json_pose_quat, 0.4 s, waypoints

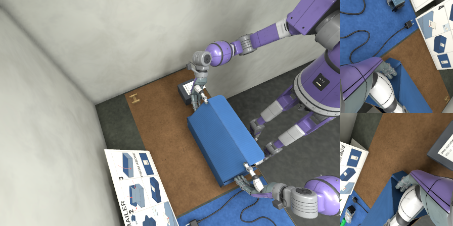R 503 -179 204, 18 96 -23, 33 -28 -90, 88, tips 15 -5 124, 21 98 126, 4 98 126, -13 99 122. L 504 171 203, 16 -96 -23, -33 -27 90, 88, tips 15 5 124, 21 -98 125, 4 -98 126, -13 -98 121. Base. Camera 745 205 1020, -10 -45 -89, -91 40 -10
{"right": {"position": [0.503, -0.179, 0.204], "rotation": [0.595, -0.781, -0.078, -0.172], "gripper": 0.088, "thumb": [0.015, -0.005, 0.124], "index": [0.021, 0.098, 0.126], "middle": [0.004, 0.098, 0.126], "ring": [-0.013, 0.099, 0.122]}, "left": {"position": [0.504, 0.171, 0.203], "rotation": [0.597, 0.780, -0.084, 0.168], "gripper": 0.088, "thumb": [0.015, 0.005, 0.124], "index": [0.021, -0.098, 0.125], "middle": [0.004, -0.098, 0.126], "ring": [-0.013, -0.098, 0.121]}, "base": [0.000, 0.000, 0.000]}

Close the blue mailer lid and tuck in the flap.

{"right": {"position": [0.503, -0.178, 0.204], "rotation": [0.577, -0.775, -0.167, -0.196], "gripper": 0.086, "thumb": [0.013, -0.003, 0.124], "index": [0.021, 0.099, 0.126], "middle": [0.005, 0.098, 0.126]}, "left": {"position": [0.506, 0.168, 0.203], "rotation": [0.578, 0.775, -0.171, 0.191], "gripper": 0.087, "thumb": [0.013, 0.004, 0.124], "index": [0.021, -0.099, 0.125], "middle": [0.004, -0.098, 0.125], "ring": [-0.013, -0.098, 0.122]}}
